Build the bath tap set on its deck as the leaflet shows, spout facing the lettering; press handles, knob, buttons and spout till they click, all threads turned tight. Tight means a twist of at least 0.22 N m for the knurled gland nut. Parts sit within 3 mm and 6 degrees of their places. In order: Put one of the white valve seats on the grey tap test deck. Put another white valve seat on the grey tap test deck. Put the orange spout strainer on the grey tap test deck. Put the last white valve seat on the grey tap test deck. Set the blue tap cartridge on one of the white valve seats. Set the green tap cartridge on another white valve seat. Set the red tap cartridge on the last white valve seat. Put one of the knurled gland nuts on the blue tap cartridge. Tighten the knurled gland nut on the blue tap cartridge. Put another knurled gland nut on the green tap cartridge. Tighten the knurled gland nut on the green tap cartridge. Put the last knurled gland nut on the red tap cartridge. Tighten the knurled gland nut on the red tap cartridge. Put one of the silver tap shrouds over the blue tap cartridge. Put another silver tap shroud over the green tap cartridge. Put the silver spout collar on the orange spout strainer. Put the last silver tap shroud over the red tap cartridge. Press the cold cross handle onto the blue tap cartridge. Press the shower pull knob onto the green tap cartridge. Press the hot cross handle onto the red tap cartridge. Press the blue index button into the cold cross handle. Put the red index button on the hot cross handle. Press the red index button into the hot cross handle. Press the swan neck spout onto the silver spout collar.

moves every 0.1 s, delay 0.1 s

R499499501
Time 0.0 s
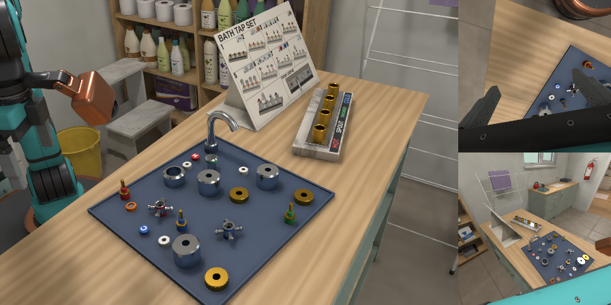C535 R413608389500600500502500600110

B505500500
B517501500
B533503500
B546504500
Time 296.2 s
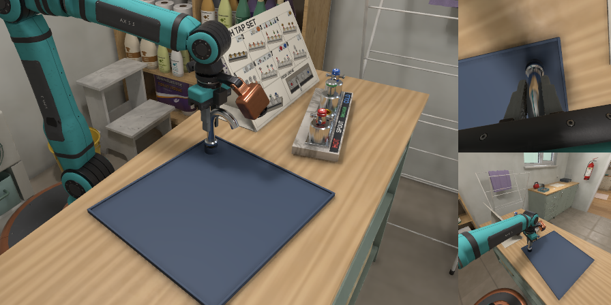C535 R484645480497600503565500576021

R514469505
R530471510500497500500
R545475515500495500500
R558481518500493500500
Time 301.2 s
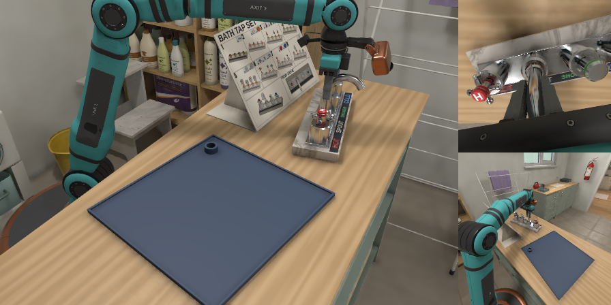C535 R564636504500600500533500594022

hold
hold
hold
R499488500
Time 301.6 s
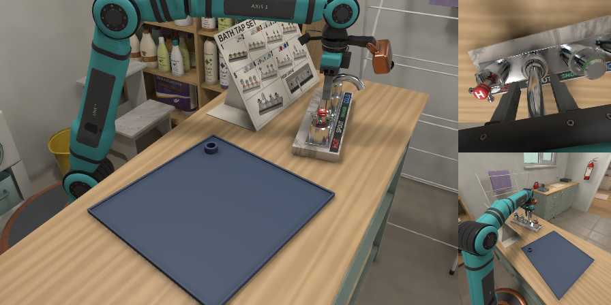C535 R564635504500600500533500594046

R499474500
R499456500
R499443501
R499434501
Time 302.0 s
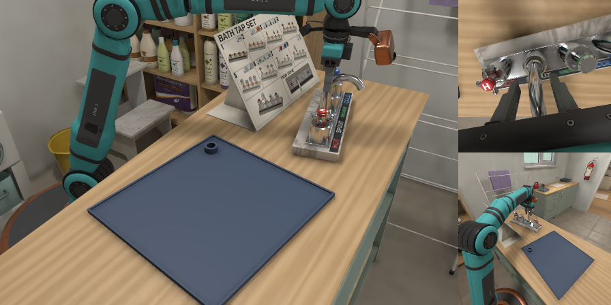C535 R564627504500600500533500594046

R499431501
R499437500
R499447500
R499466500
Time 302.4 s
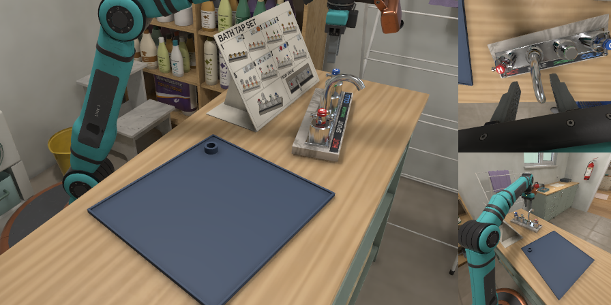C535 R564606504500600500533500594046

R499482500
hold
hold
hold
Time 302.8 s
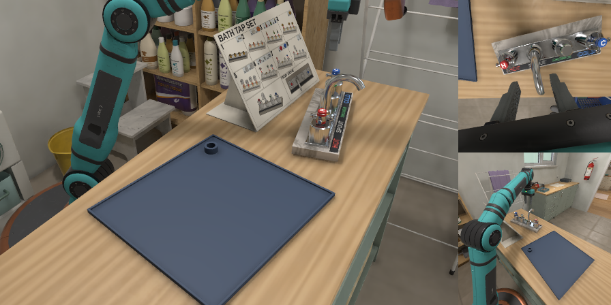C535 R564600504500600500533500594046

hold
hold
hold
hold
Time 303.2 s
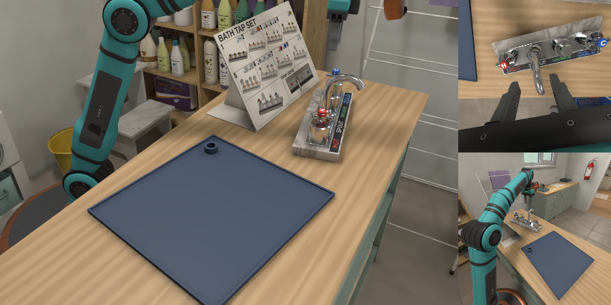C535 R564600504500600500533500594046

hold
hold
hold
hold
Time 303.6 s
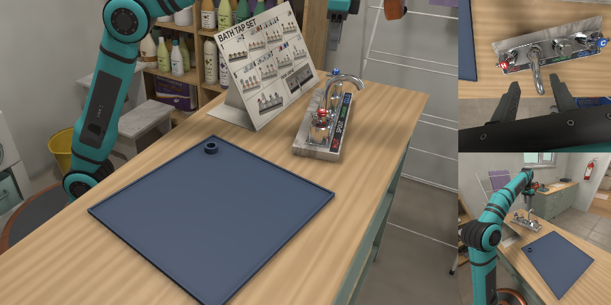C535 R564600504500600500533500594046

done
